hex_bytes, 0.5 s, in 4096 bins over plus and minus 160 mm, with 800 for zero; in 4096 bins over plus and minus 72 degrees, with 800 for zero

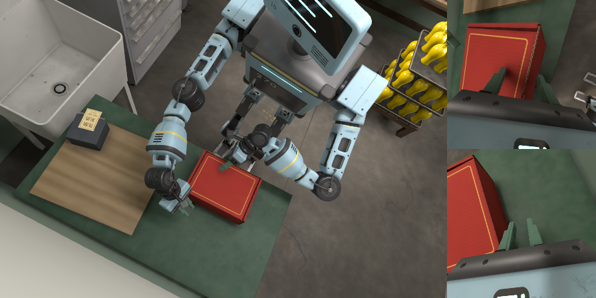R 40 1025 163, 48 82 -32, -56 0 -83, 24. L 178 1039 355, -51 82 -27, 36 49 80, 63. Base. Camera 1137, 15 92 37, 99 -17 0

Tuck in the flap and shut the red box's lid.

5999045716807166F09E47976C95D476284E7AE6FF800800800
